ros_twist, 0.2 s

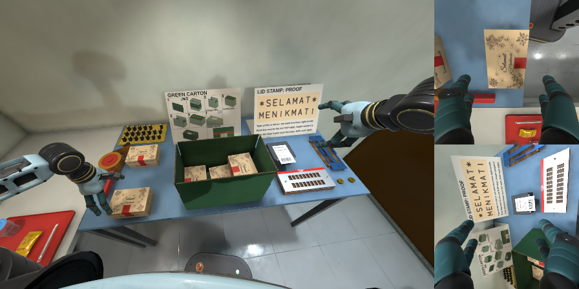R 497 -298 372, 64 4 -77, -76 -4 -64, 104, tips 18 -60 131, 19 60 131, -19 60 131, -19 -60 131. L 306 420 149, 0 0 -100, -98 -20 0, 112, tips 18 66 131, 19 -66 131, -19 -66 131, -19 66 131. Base. Head 6 49. Camera 129 8 670, 66 6 -75, 10 -100 0

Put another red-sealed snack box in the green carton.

right_twist: {linear: {x: -0.002, y: 0.000, z: 0.001}, angular: {x: 0.00, y: 0.00, z: 0.00}}
right_gripper: {position: 0.104}
right_thumb: {thumb_x: 0.000, thumb_y: 0.000, thumb_z: 0.000}
right_index: {index_x: 0.000, index_y: 0.000, index_z: 0.000}
right_middle: {middle_x: 0.000, middle_y: 0.000, middle_z: 0.000}
right_ring: {ring_x: 0.000, ring_y: 0.000, ring_z: 0.000}
left_twist: {linear: {x: 0.005, y: -0.002, z: -0.152}, angular: {x: 0.00, y: 0.00, z: 0.00}}
left_gripper: {position: 0.112}
left_thumb: {thumb_x: 0.000, thumb_y: 0.000, thumb_z: 0.000}
left_index: {index_x: 0.000, index_y: 0.000, index_z: 0.000}
left_middle: {middle_x: 0.000, middle_y: 0.000, middle_z: 0.000}
left_ring: {ring_x: 0.000, ring_y: 0.000, ring_z: 0.000}
cmd_vel: {linear: {x: 0.000, y: 0.000}, angular: {z: 0.00}}
head: {pan: 0.00, tilt: 0.00}
